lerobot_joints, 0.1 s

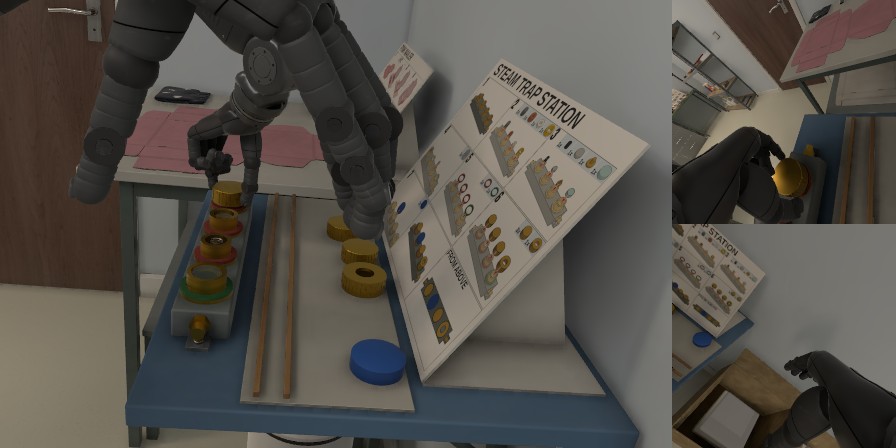R joints 106 60 -55 99 -100 104 -146, 472 -342 282, 0 0 -100, 100 0 0, 96, tips 15 -12 123, 21 106 124, 4 106 125, -13 107 122, -28 104 102. L joints 131 12 -143 84 132 -96 173, 461 204 65, 0 0 -100, 66 -76 0, 36, tips 15 -11 125, 15 -82 125, 6 -44 74, -10 -40 66, -22 -39 60. Torso joints 245. Base. Camera 478 -603 386, 15 90 -41, 99 -12 11
{"right_j1.pos": 106.5, "right_j2.pos": 60.4, "right_j3.pos": -55.0, "right_j4.pos": 99.0, "right_j5.pos": -100.4, "right_j6.pos": 104.2, "right_j7.pos": -146.5, "right_grip.pos": 100, "right_thumb_x.pos": 15.0, "right_thumb_y.pos": -12.0, "right_thumb_z.pos": 123.1, "right_index_x.pos": 21.1, "right_index_y.pos": 105.7, "right_index_z.pos": 124.2, "right_middle_x.pos": 4.0, "right_middle_y.pos": 106.3, "right_middle_z.pos": 125.3, "right_ring_x.pos": -12.5, "right_ring_y.pos": 106.7, "right_ring_z.pos": 121.6, "right_little_x.pos": -28.1, "right_little_y.pos": 104.4, "right_little_z.pos": 102.2, "left_j1.pos": 131.0, "left_j2.pos": 12.4, "left_j3.pos": -143.0, "left_j4.pos": 84.0, "left_j5.pos": 132.0, "left_j6.pos": -96.4, "left_j7.pos": 172.7, "left_grip.pos": 38, "left_thumb_x.pos": 15.0, "left_thumb_y.pos": -11.4, "left_thumb_z.pos": 124.5, "left_index_x.pos": 14.6, "left_index_y.pos": -81.7, "left_index_z.pos": 125.5, "left_middle_x.pos": 6.4, "left_middle_y.pos": -43.6, "left_middle_z.pos": 73.9, "left_ring_x.pos": -10.0, "left_ring_y.pos": -40.3, "left_ring_z.pos": 65.9, "left_little_x.pos": -21.6, "left_little_y.pos": -39.4, "left_little_z.pos": 59.7, "t1.pos": 245.1, "forward.pos": 0.0, "left.pos": 0.0, "turn_left.pos": 0.0}

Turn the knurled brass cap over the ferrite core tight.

{"right_j1.pos": 106.5, "right_j2.pos": 60.3, "right_j3.pos": -55.0, "right_j4.pos": 99.0, "right_j5.pos": -100.4, "right_j6.pos": 104.2, "right_j7.pos": -146.4, "right_grip.pos": 100, "right_thumb_x.pos": 14.9, "right_thumb_y.pos": -12.0, "right_thumb_z.pos": 123.1, "right_index_x.pos": 21.1, "right_index_y.pos": 105.6, "right_index_z.pos": 124.3, "right_middle_x.pos": 3.9, "right_middle_y.pos": 106.3, "right_middle_z.pos": 125.3, "right_ring_x.pos": -12.6, "right_ring_y.pos": 106.7, "right_ring_z.pos": 121.6, "right_little_x.pos": -28.2, "right_little_y.pos": 104.3, "right_little_z.pos": 102.2, "left_j1.pos": 130.9, "left_j2.pos": 12.7, "left_j3.pos": -142.8, "left_j4.pos": 83.9, "left_j5.pos": 132.0, "left_j6.pos": -96.3, "left_j7.pos": 172.7, "left_grip.pos": 38, "left_thumb_x.pos": 15.1, "left_thumb_y.pos": -11.0, "left_thumb_z.pos": 124.5, "left_index_x.pos": 14.6, "left_index_y.pos": -81.5, "left_index_z.pos": 125.5, "left_middle_x.pos": 6.4, "left_middle_y.pos": -43.6, "left_middle_z.pos": 73.4, "left_ring_x.pos": -10.1, "left_ring_y.pos": -40.7, "left_ring_z.pos": 65.6, "left_little_x.pos": -21.3, "left_little_y.pos": -39.0, "left_little_z.pos": 59.3, "t1.pos": 245.0, "forward.pos": 0.1, "left.pos": 0.0, "turn_left.pos": 0.0}
